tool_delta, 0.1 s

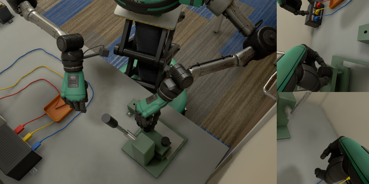R -216 803 406, 0 100 -7, 0 -7 -100, 14, tips 15 27 124, 15 67 125, 6 44 74, -9 40 66, -21 39 59. L -5 855 348, -2 88 -47, 99 8 12, 9, tips 10 -29 124, 18 -63 124, 6 -43 71, -10 -40 62, -21 -39 57. Base. Camera 958, -4 87 49, 100 4 0

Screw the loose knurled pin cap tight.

R500500500500500500499t500500500i500500500m500500500r500500500l500500500 L496502499521503537491t512461481i504536481m500500498r500500498l500499498
